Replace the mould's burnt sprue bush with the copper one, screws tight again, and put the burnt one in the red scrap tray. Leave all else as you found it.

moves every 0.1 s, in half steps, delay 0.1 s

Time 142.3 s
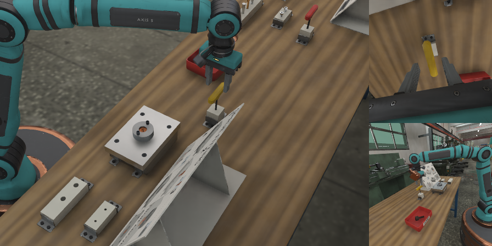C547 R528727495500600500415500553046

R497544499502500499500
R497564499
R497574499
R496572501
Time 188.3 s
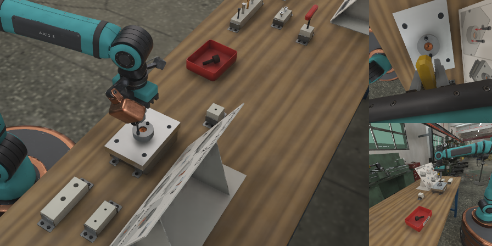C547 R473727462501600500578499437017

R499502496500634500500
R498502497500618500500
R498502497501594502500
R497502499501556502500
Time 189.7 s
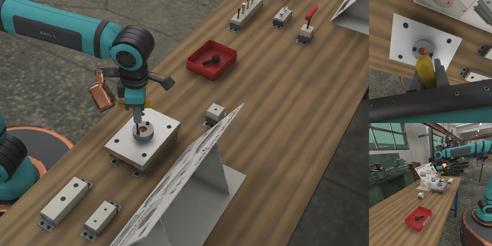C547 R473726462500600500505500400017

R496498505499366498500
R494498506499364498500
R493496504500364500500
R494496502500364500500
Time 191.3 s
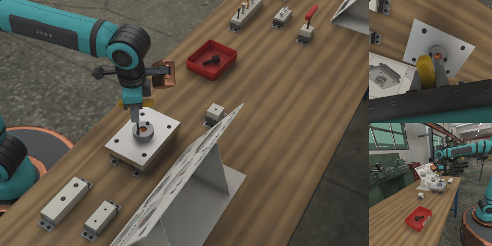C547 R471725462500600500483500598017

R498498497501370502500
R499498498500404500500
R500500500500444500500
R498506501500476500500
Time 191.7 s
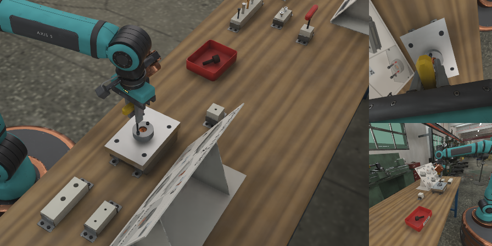C547 R471726461500600500423500564017

R498512501500496500500
R496510501500520500500
R497504502500548500500
R495502503500582500500
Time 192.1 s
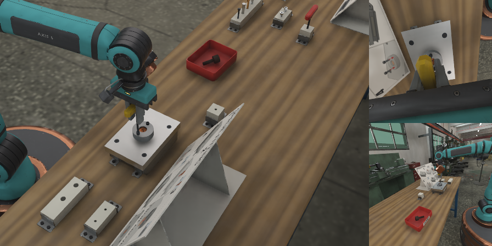C547 R472727461500600500414500551017

R495502503500610500500
R496502505500626500500
R496502505500632500500
R496502505500632500500
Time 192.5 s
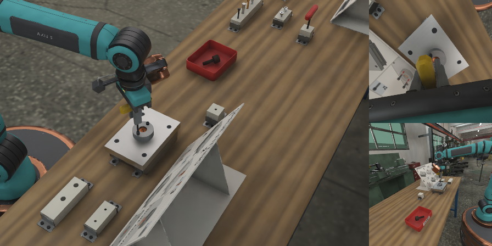C547 R471727461500600500458500591017

R498502504500632500500
R499502506500632500500
R501502504500634500500
R501502504498634501500
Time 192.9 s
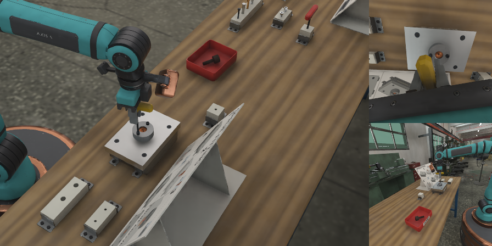C547 R471727462500600501535499594017

R501502504500634500500
R501502502500632500500
R501502502500632500500
R503502501500634500500
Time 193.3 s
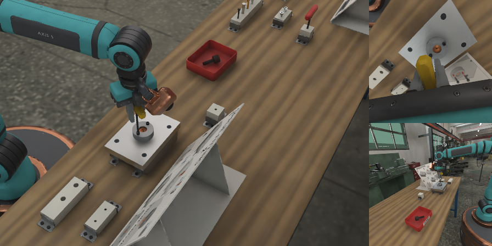C547 R472727463500600500592500540017

R503502501498636501500
R502502499500638500500
R501502497500640500500
R501502497500640500500
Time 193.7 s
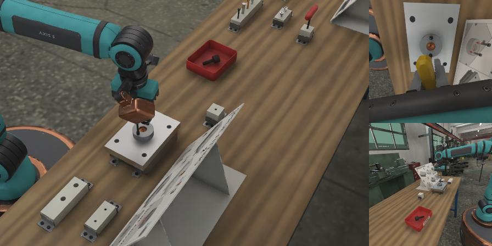C547 R473727463500600500592500461017

R499502496501640502500
R499502496501632502500
R498502497500614500500
R496502498500586500500
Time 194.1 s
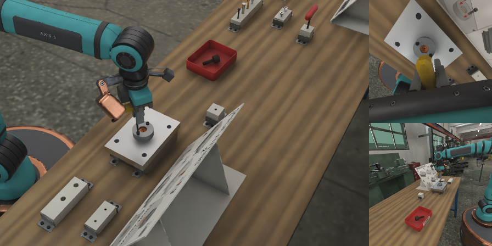C547 R473727462500600500533500406017

R497502499500550500500
hold
hold
hold
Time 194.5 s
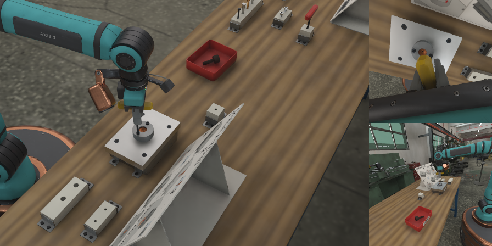C547 R473727462500600500495500400017

R498492501500496500500
R497484502500486500500
R497482502500448500500
R495486503500408500500
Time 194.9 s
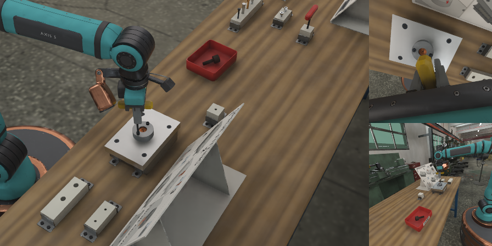C547 R473726462500600500500500400017

R498494504499376498500
R496498505499366498500
R496498505499364498500
R493496504500364500500
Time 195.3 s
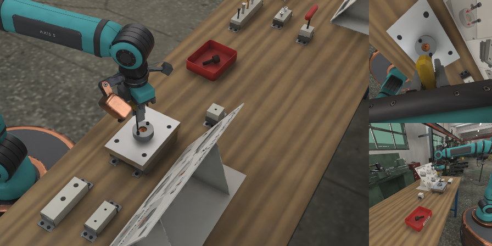C547 R473725462500600500558500419017

R494496502500364500500
R494498502500364500500
R493498500501364497500
R493498500501364497500
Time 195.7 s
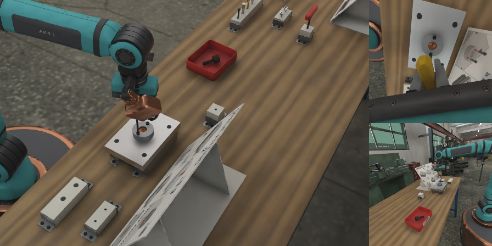C547 R472726463499600500600501498017

R492496498501364497500
R493498500500364500500
R494498499500364500500
R494498499500364500500
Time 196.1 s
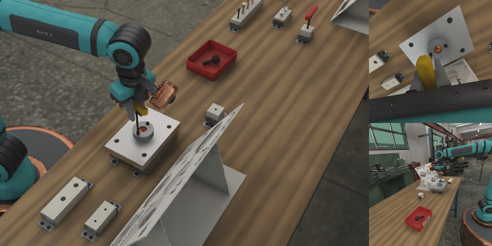C547 R472725462500600500569500573017

R495498496500364500500
R495498496500364500500
R497498495500364500500
R499498496500364500500
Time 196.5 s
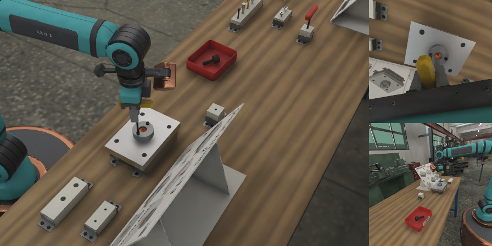C547 R471726462500600500493500600017

R499498496500364500500
R501498497501370502500
R499498498501402502500
R500500500500442500500
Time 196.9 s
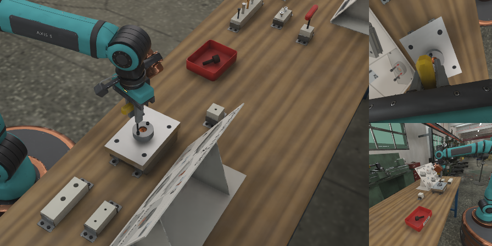C547 R472726461500600500423500564017

R498506501500476500500
R497512502500496500500
R496510501500522500500
R496504501500548500500
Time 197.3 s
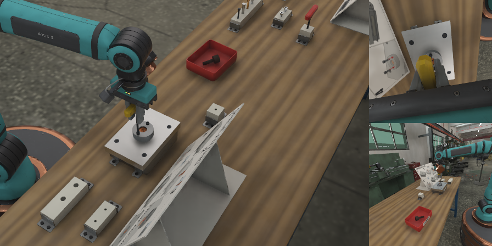C547 R472727461500600500414500551017

R495502503500582500500
R495502503500610500500
R496502505500626500500
R496502505500632500500
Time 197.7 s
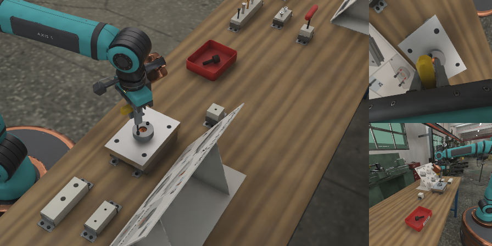C547 R471727461500600500449500586017

R496502505500632500500
R499502506500632500500
R499502506500632500500
R501502504500634500500
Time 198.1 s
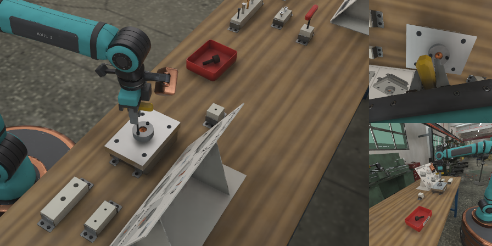C547 R471727462500600501526499597017

R501502504500634500500
R501502504500634500500
R501502502500632500500
R501502502500632500500
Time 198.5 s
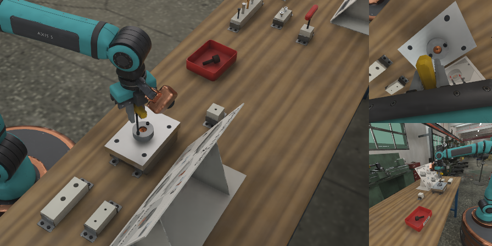C547 R472727463501600500587499549017

R503502501500634500500
R503502501499636503500
R502502499501638502500
R501502497500640500500
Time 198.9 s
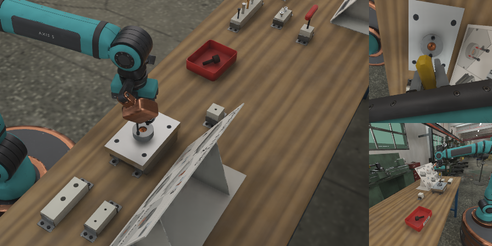C547 R472727463500600500598500481017

R501502497500640500500
R501502497500640500500
R499502496501632502500
R498502497500616500500
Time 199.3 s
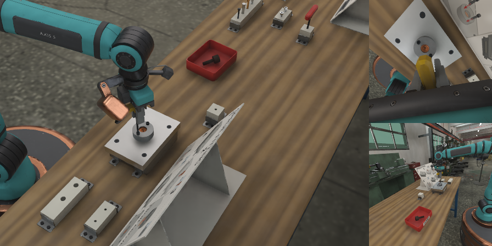C547 R473727462500600500551500414017

R498502497500586500500
R497502499500550500500
hold
hold
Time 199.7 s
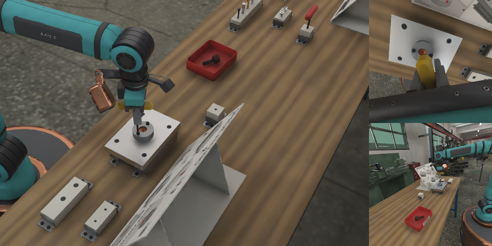C547 R473727462500600500496500400017

hold
R497492499500496500500
R498484501500486500500
R497482502500448500500
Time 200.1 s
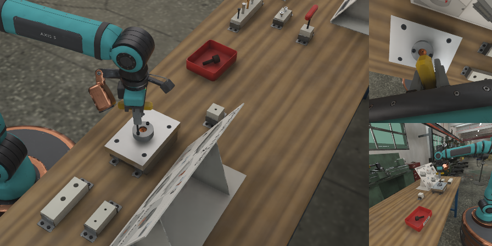C547 R473727462500600500496500400017

R496486505500406500500
R496494505500376500500
R496496505499366498500
R495498503499366498500
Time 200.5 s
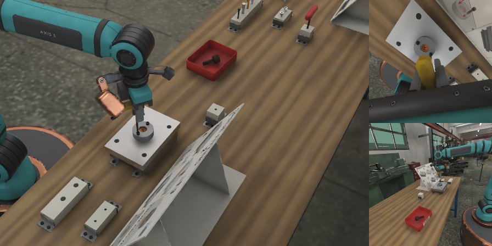C547 R473726462499600500550500413017

R495496503499364498500
R494498502500364500500
R494498502500364500500
R491498501500364500500
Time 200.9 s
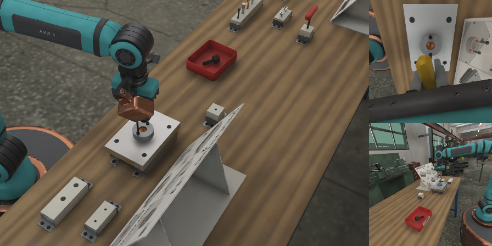C547 R473726463500600500598500478017

R493496500502364499500
R493496500502364499500
R494498499502364499500
R493498497499364498500
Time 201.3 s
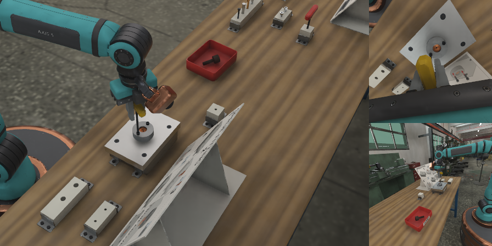C547 R472726463500600500582500557017

R493498497499364498500
R495498496500364500500
R495498496501364502500
R498498497501364502500
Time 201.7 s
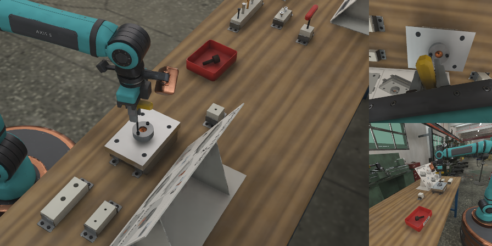C547 R471726462500600500514500599017

R498498497502364499500
R501498497502362499500
R501498497500370500500
R499500498500404500500
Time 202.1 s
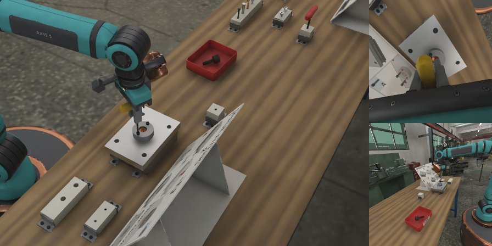C547 R471726461500600501436500577017

R497502499500444500500
R497506499500476500500
R498510501500496500500
R498510501500520500500
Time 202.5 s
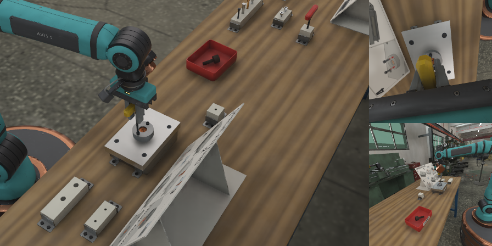C547 R472727461500600500414500551017

R497504502500548500500
R495502503500582500500
R495502503500610500500
R496502505500626500500
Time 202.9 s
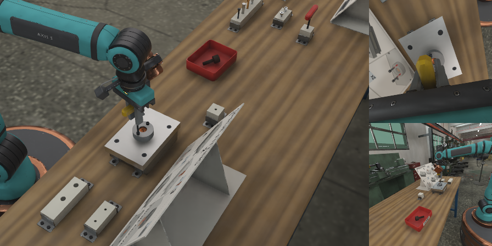C547 R472727461500600500434500575017

R496502505500632500500
R496502505500632500500
R499502506500632500500
R499502506500632500500
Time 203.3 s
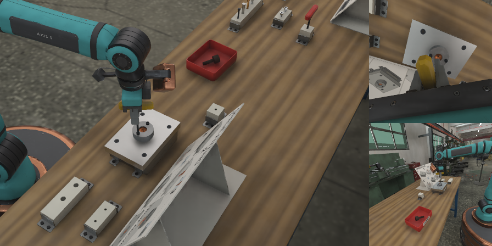C547 R471728462500600500507500600017

R501502504500632500500
R501502504500634500500
R502502503500634500500
R501502502500634500500
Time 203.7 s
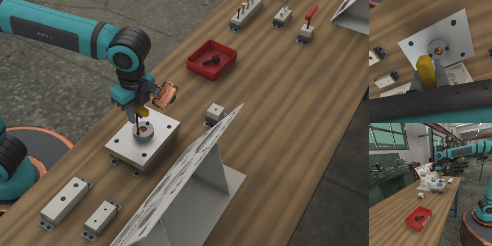C547 R472728462501600500576499565017

R501502502500632500500
R503502501500634500500
R503502501500636500500
R502502499501638502500
